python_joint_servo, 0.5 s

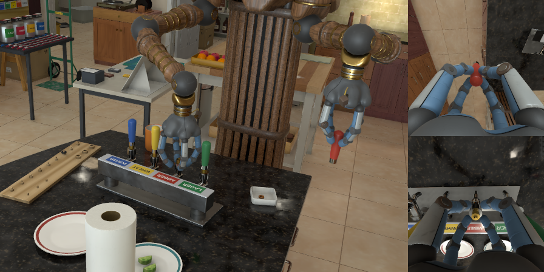R joints 10 88 -102 66 -87 78 -164, 796 29 140, 0 0 -100, 77 64 0, 38, tips 0 -29 179, 29 0 179, 0 28 178, -29 0 179. L joints 53 92 -77 65 86 -102 150, 795 528 360, 0 0 -100, 74 -67 0, 23, tips 0 22 178, 21 1 179, 0 -21 178, -21 0 179. Torso joints 479. Base. Camera 2074 653 860, -85 -36 -40, -42 90 8
right.servo_j([0.183, 1.535, -1.787, 1.155, -1.520, 1.359, -2.869])
right.gripper.move(0.038)
right.move_thumb(0.000, -0.029, 0.179)
right.move_index(0.029, 0.000, 0.179)
right.move_middle(0.000, 0.028, 0.178)
right.move_ring(-0.029, 0.000, 0.179)
left.servo_j([0.919, 1.604, -1.343, 1.139, 1.503, -1.785, 2.617])
left.gripper.move(0.023)
left.move_thumb(0.000, 0.022, 0.178)
left.move_index(0.021, 0.001, 0.179)
left.move_middle(0.000, -0.021, 0.178)
left.move_ring(-0.021, 0.000, 0.179)
torso.move(0.479)
base.move(0.000, 0.000, 0.000)

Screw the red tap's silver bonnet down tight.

right.servo_j([0.186, 1.538, -1.789, 1.163, -1.523, 1.355, -2.807])
right.gripper.move(0.026)
right.move_thumb(0.000, -0.021, 0.179)
right.move_index(0.022, 0.000, 0.179)
right.move_middle(0.000, 0.023, 0.179)
right.move_ring(-0.022, 0.000, 0.179)
left.gripper.move(0.007)
left.move_thumb(-0.001, 0.013, 0.173)
left.move_index(0.012, 0.000, 0.175)
left.move_middle(0.000, -0.006, 0.170)
left.move_ring(-0.012, 0.000, 0.174)
